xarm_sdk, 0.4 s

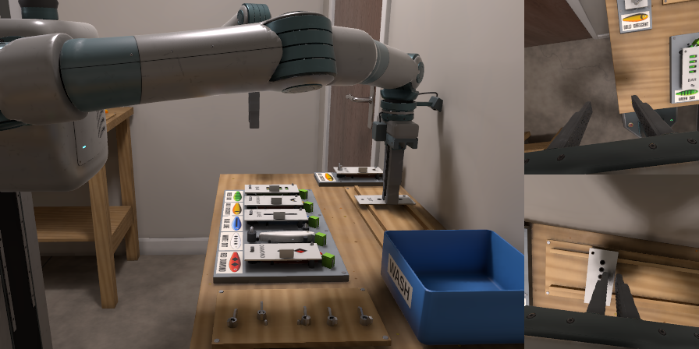R 732 15 27, 0 0 -100, 0 -100 0, 15. L 449 325 135, 0 0 -100, 2 -100 0, 80. Base. Camera 427 -909 350, 4 96 -28, 100 -4 0
right.set_servo_cartesian([732.4, 15.3, 27.0, 179.9, -0.1, 0.1])
right.set_gripper_position(98)
left.set_servo_cartesian([449.3, 324.7, 134.8, -179.9, 0.3, 1.0])
left.set_gripper_position(533)
base.move(0.0, 0.0, 0.0)

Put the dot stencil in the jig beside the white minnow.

right.set_servo_cartesian([731.9, 15.4, 33.9, 179.9, 0.0, 0.1])
right.set_gripper_position(0)
base.move(0.0, 0.1, 0.0)
